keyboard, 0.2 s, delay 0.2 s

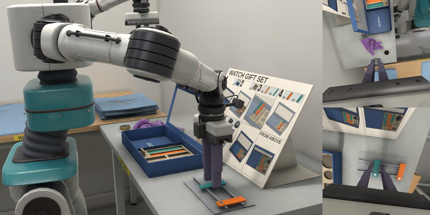R 117 415 892, 0 100 -1, 33 -1 -94, 36. L -76 134 1482, 0 100 0, -95 0 -32, 12. Base. Camera 447, -1 23 97, 100 4 0

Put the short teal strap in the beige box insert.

R> x26
